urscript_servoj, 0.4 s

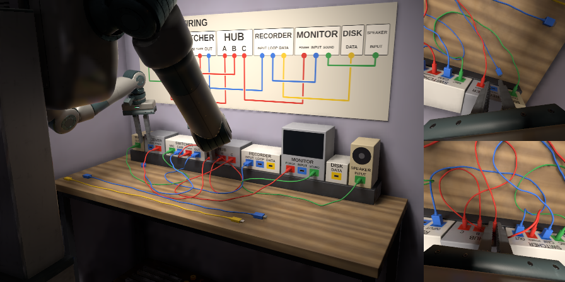R joints 40 1 -36 74 15 -93 40, 710 -45 85, 26 0 -97, 10 99 3, 11. L joints 39 15 -20 78 21 -101 35, 724 264 120, 19 1 -98, -34 94 -5, 24. Torso joints 923. Base. Camera -598 -724 515, 86 44 -24, 45 -89 -3
servoj([0.6895, 0.0209, -0.6328, 1.2933, 0.2615, -1.6311, 0.7056]) # right
rq_move(234) # right
servoj([0.6801, 0.2586, -0.3419, 1.3620, 0.3708, -1.7575, 0.6174]) # left
rq_move(208) # left
set_torso([0.923])
set_base([0.000, 0.000, 0.0000])

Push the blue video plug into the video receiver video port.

servoj([0.6898, 0.0210, -0.6339, 1.2845, 0.2571, -1.6170, 0.7044]) # right
rq_move(255) # right
servoj([0.6074, 0.2434, -0.3169, 1.3499, 0.2686, -1.6654, 0.8231]) # left
set_torso([0.924])
